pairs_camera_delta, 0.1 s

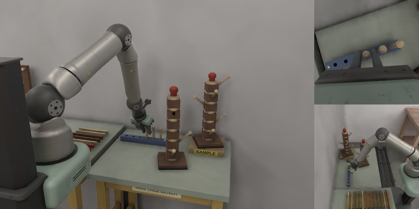R -54 143 1460, 23 68 70, 88 16 -45, 26. Base. Camera 1391, 1 -95 -32

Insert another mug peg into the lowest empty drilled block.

position x=-1 y=+7 z=+2 grip=-26 | base forward=+0 left=+0 turn_left=+0.0
